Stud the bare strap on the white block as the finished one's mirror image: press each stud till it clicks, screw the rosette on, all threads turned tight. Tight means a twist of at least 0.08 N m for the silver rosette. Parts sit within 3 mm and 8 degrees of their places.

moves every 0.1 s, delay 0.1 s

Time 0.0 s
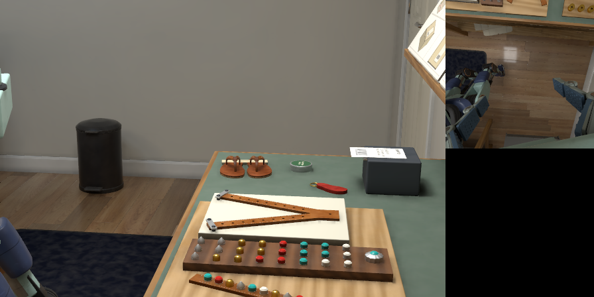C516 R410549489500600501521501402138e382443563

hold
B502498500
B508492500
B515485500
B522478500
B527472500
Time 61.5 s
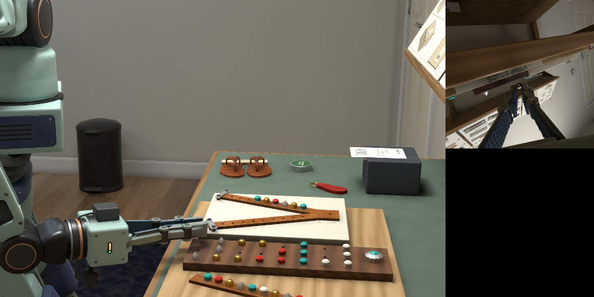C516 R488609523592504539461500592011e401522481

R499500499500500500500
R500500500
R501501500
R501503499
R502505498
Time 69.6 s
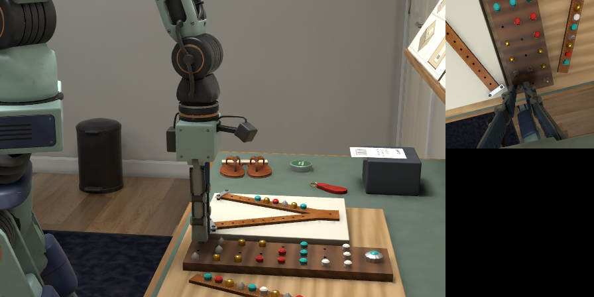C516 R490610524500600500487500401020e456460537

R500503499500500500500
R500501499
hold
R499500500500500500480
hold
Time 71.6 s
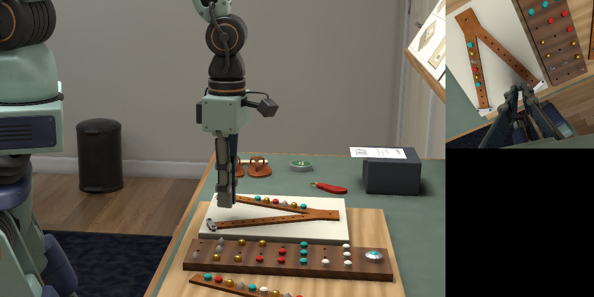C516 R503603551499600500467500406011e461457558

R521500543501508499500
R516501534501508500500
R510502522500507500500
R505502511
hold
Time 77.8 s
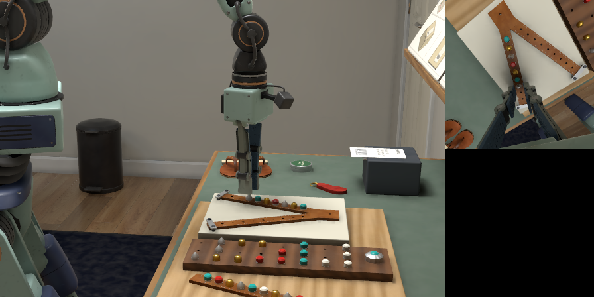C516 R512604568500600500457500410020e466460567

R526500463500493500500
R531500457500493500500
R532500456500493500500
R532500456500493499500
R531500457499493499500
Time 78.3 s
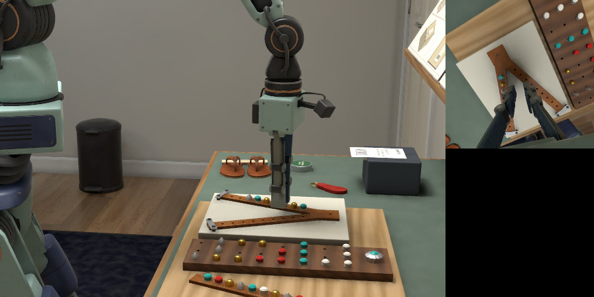C516 R528604546500600501469500405020e472468553

R531500457499493499500
R532500457500494500500e510524473
R531500457500494500500e510526474
R530502458499493499500e510527478
R523508469499493499500
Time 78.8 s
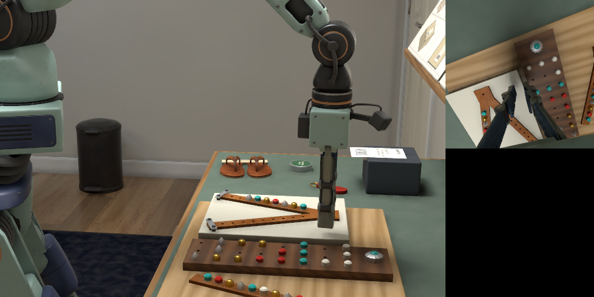C516 R545605522499600500482500402020e478481539

R515513479499494499500
R508510490500496499500
hold
hold
hold
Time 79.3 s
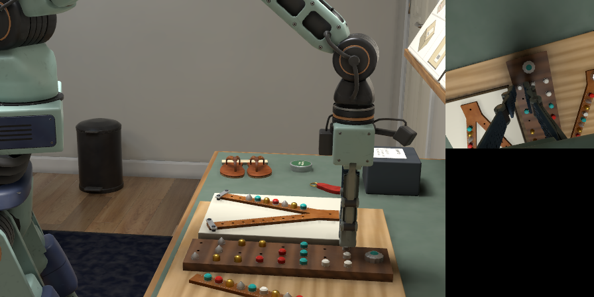C516 R549608517500600501488501401020e480488536

R500504500499500500500
R500507500
R500508501
R500506500
R500503500
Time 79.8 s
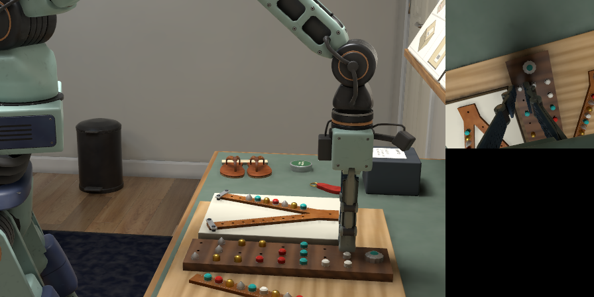C516 R549611517500600500488500401020e481489536

hold
R500500500500500500480
hold
hold
hold
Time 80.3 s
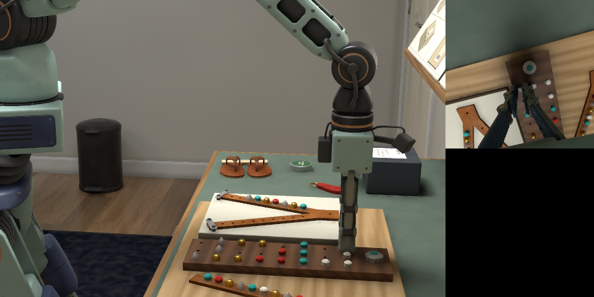C516 R549611517500600500488500401011e481489536

hold
hold
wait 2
R500493500
R500486501
R497483504500503500500
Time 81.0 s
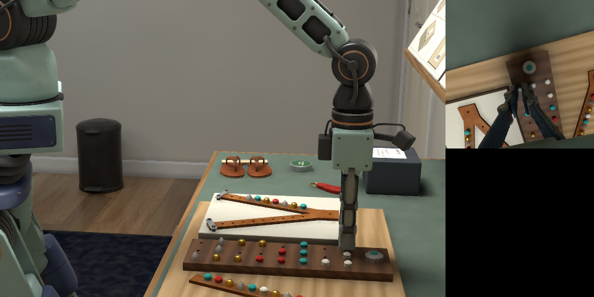C516 R549608517500600500488500401011e480488536

R493485510500505500500
R484488522500506500500
R476492533500506500500
R472496537500506500500
R471499537501506501500
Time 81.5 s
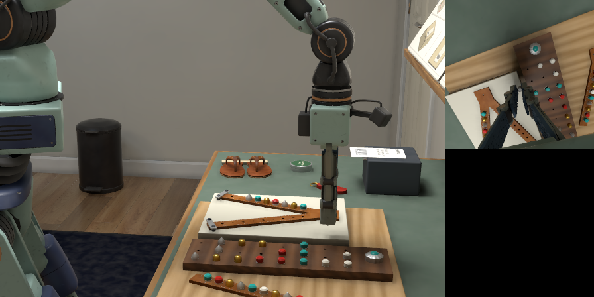C516 R540603530501600499477499403011e475474544

R471500537501506501500
R471500538501506501500
R471500538500506501500
R471500537500506501500
R471500538501506500500
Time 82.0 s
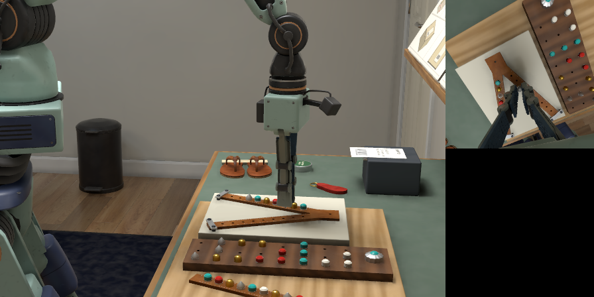C516 R524603550500600499466499406011e469464556

R472500538501506500500
R472500538500506501500
R472501536500505501500
R478502528501505500500
R485503519501506500500
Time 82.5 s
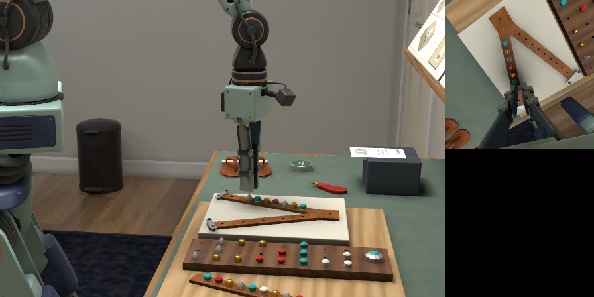C516 R509603569501600499456500410011e463458568

R493502510
hold
hold
hold
R500505500
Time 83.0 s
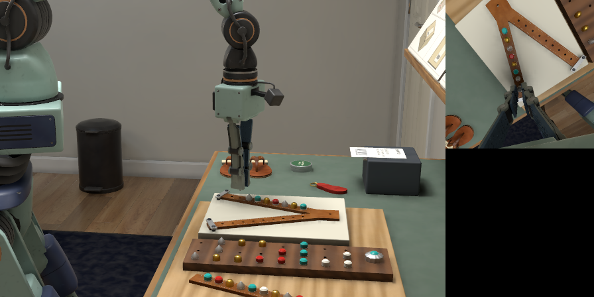C516 R507604571500600500454500411011e463457569

R500510500
R500510500
R500508500
R500507500
R500507500
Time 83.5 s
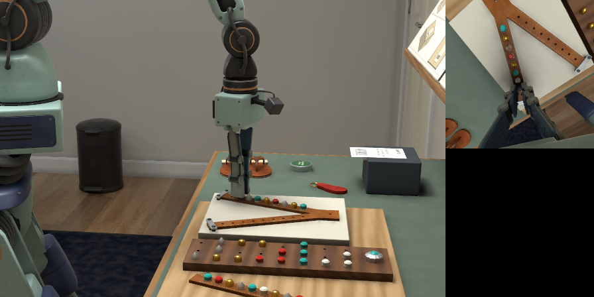C516 R507608571500600500454500411011e466460569

R500507500
R500509500
R500509500
hold
hold
R499503501
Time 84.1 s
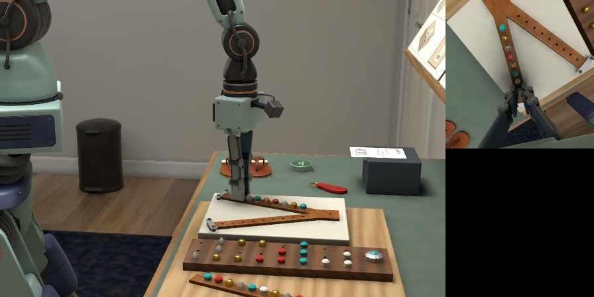C516 R508609571500600500454500411011e467461570

R499500501500501500510
R499500501500501500509
R499500500
hold
hold
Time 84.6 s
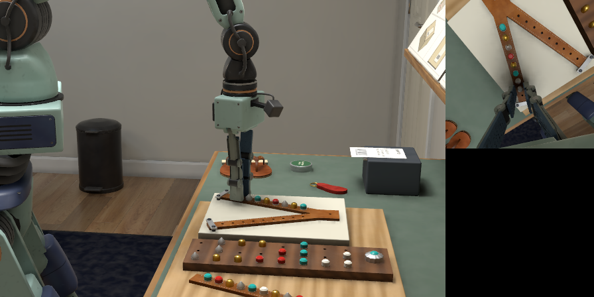C516 R507609572500600500453500412020e467460570

hold
R500494500
R500489499500499500500
R499490495500497500500
R498494488500494500500
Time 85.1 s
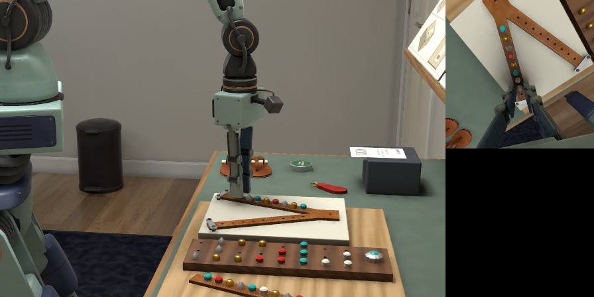C516 R507606571500600500454500411020e464458569

R496497471500493500500
R493499455500493500500
R492500448500493501500
R491500446500493501500e492501463
R491500446499493500500e490502464
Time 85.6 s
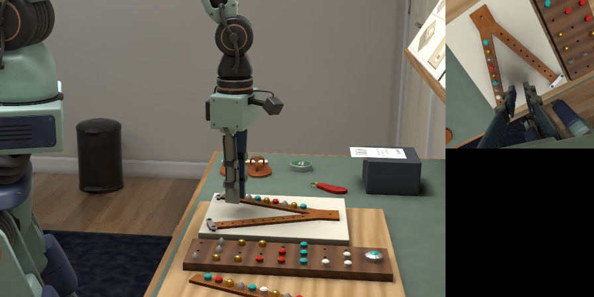C516 R504605551500600500466500406020e461458554

R491500446499493500500e490502467
R492500448500494500500
R492500448500494500500
R491500447499493500500
R491500449499493500500
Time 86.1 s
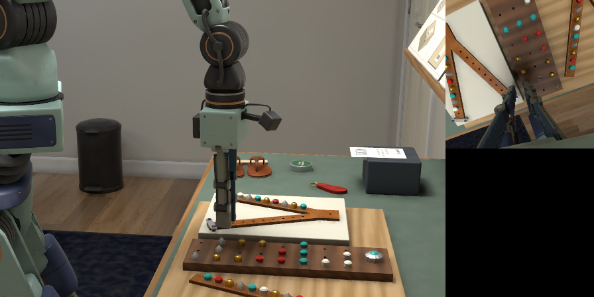C516 R499605522500600501478501402020e455460536

R493503461499493500500
R496505475499494500500
R498504489499496500500
hold
R500500500
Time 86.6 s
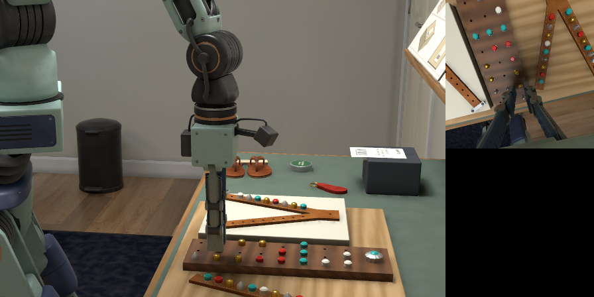C516 R497606507500600500488500401020e452463528

hold
R500502500
R500507500
R501513500
R501513500
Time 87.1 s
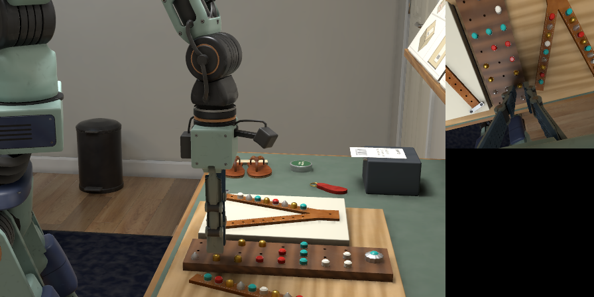C516 R497608507500600500488500401020e454465528

R500508500
R500503500500500500500
hold
hold
R500500500500500500480
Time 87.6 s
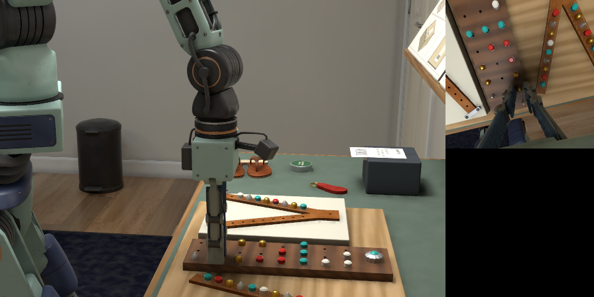C516 R497611507500600500488500401020e455466527

hold
hold
hold
hold
hold
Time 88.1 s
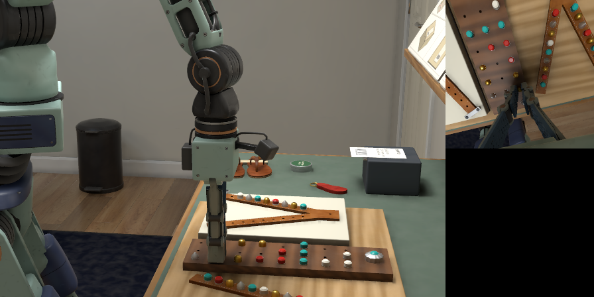C516 R497611507500600500488500401011e455466527

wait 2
R500493500
R500486501
R500483505500503500500
R501485512500506500500
R503489530500507500500
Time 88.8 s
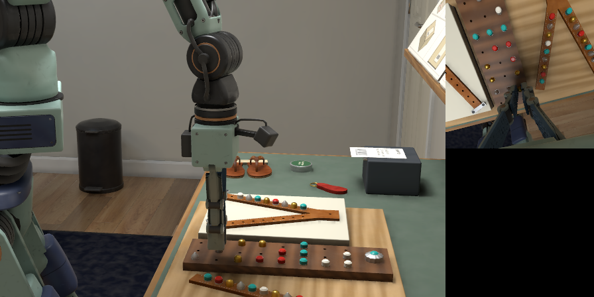C516 R497605510500600500484500401011e453462531

R505493547500507500500
R506497555500507500500
R505499555501507501500
R505500555501507501500
R506500554501506500500
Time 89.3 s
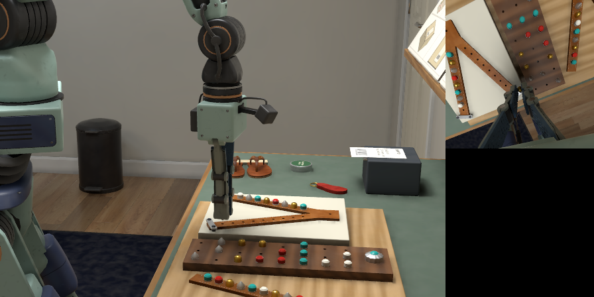C516 R500603537500600499471499404011e457457548

R506500554501506499500
R505500554501507500500
R505500555501507500500
R505501553501507500500
R504502540501507500500
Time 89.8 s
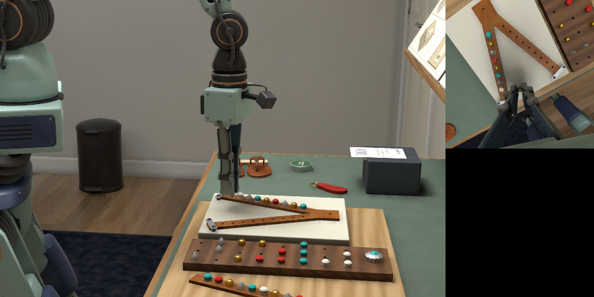C516 R503603567500600499459499409011e461456566

R503502525501506500500
R501502512501504500500
hold
hold
hold
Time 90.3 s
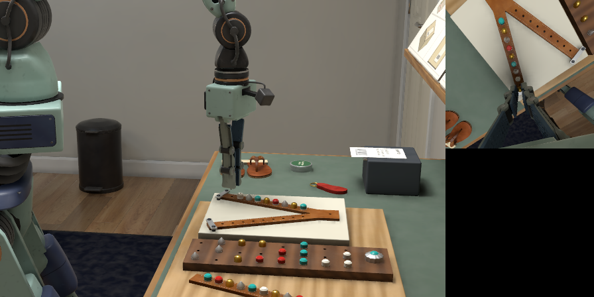C516 R503604574500600500453500412011e462456570

R501505500
R501510500
R500510499
R500507500
R500506500
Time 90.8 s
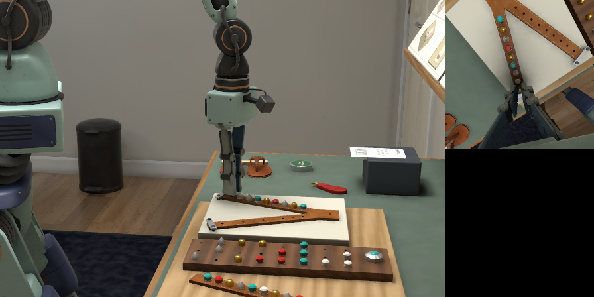C516 R503608573500600500453500412011e465459571

R500507500
R500507500
R500509500
R500509500
hold
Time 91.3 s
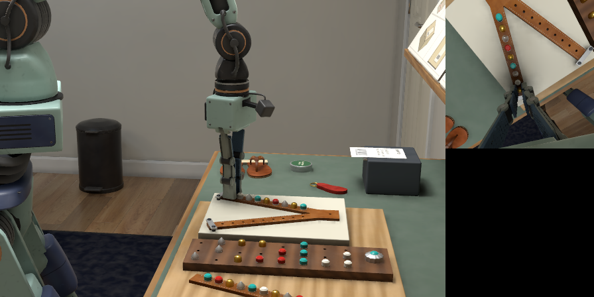C516 R504609573500600500453500412011e466460571

hold
R499503500
R499500500500500499510
R499500500500500499509
R500500500500500500500
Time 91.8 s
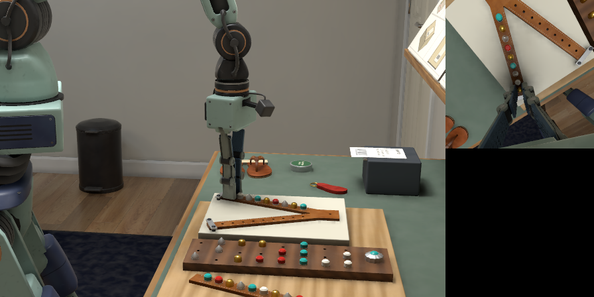C516 R504609573500600500453500412019e465459571

hold
hold
hold
R500495500
R500489499
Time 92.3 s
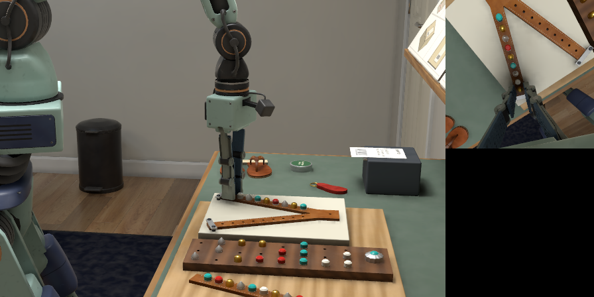C516 R504608573500600500453500412020e465459571

R501489496500497500500
R503493489500494500500e496497487
R509497472500493500500
R514499456500493500500
R516501450500493500500
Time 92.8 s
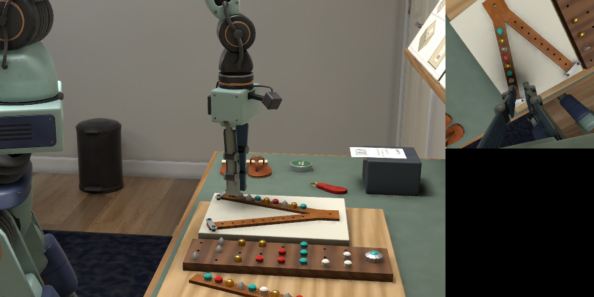C516 R507605562500600500462500408020e463458562

R516501449500493500500
R516500449499493500500
R516500449499493500500
R516500450499493500500
R516500450499494500500
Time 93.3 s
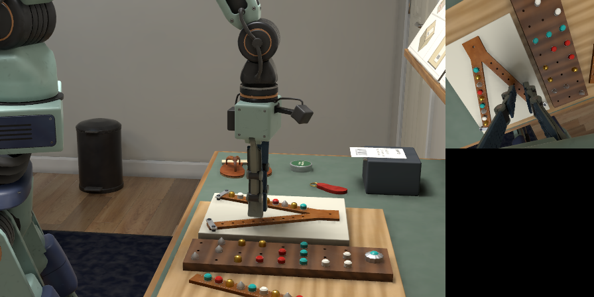C516 R516605535500600500475500403020e465464545

R516500450500494500500
R515500452500493499500
R512505462499493499500
R507510477499494500500
R504508489499496500500
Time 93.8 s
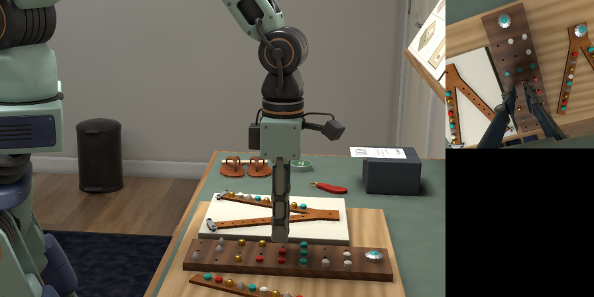C516 R523607513499600500487500401020e467472532

hold
hold
hold
R500505500
R499509500
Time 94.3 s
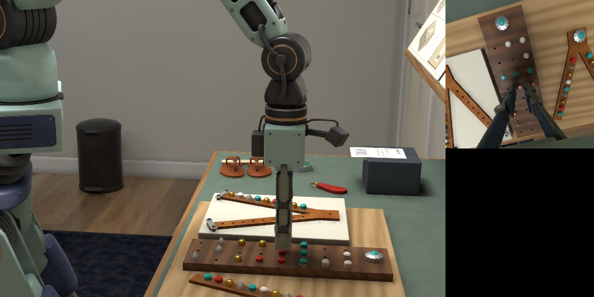C516 R523608512500600500488500401020e467473532

R500509500
R500507500
hold
R500501500
R500500500500500500480
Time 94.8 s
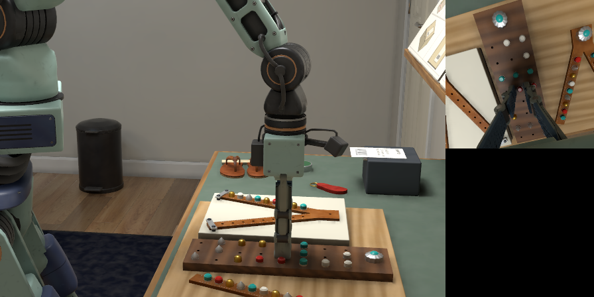C516 R523611512500600500488500401020e468475531

hold
hold
hold
hold
hold
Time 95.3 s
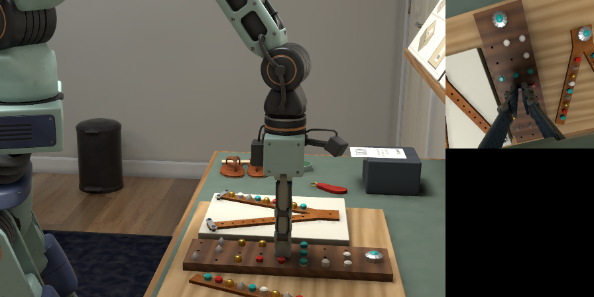C516 R523611512500600500488500401011e468475531

R500493500
R500486501
R501483505500496500500
R504485511500492500500
R508490524500491500500
